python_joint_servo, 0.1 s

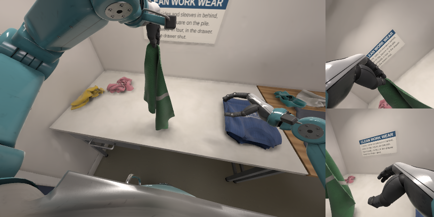R joints 7 44 -1 120 75 -47 33, 457 -202 1126, 14 81 -57, 98 -2 21, 60, tips 15 9 124, 21 84 126, 4 84 125. L joints 97 32 -63 120 44 -102 69, 502 109 1337, 43 0 -90, -90 1 -43, 0, tips 13 -39 124, 22 -50 126, 5 -48 124. Torso joints 419. Base. Head 10 50. Camera 111 14 1471, 63 11 -77, 18 -98 0
right.servo_j([0.118, 0.776, -0.013, 2.102, 1.311, -0.819, 0.581])
right.gripper.move(0.060)
right.move_thumb(0.015, 0.009, 0.124)
right.move_index(0.021, 0.084, 0.126)
right.move_middle(0.004, 0.084, 0.125)
left.servo_j([1.692, 0.557, -1.094, 2.087, 0.762, -1.781, 1.212])
left.gripper.move(0.000)
left.move_thumb(0.013, -0.039, 0.124)
left.move_index(0.022, -0.050, 0.126)
left.move_middle(0.005, -0.048, 0.124)
torso.move(0.419)
base.move(0.000, 0.000, 0.000)
head.move(0.176, 0.873)

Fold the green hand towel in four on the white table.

right.servo_j([0.120, 0.783, -0.034, 2.085, 1.316, -0.802, 0.574])
right.move_thumb(0.015, 0.010, 0.125)
right.move_index(0.021, 0.085, 0.126)
left.servo_j([1.631, 0.538, -1.051, 2.076, 0.720, -1.795, 1.173])
left.move_thumb(0.020, -0.076, 0.104)
left.move_index(0.018, -0.025, 0.112)
left.move_middle(0.005, -0.038, 0.118)
torso.move(0.443)
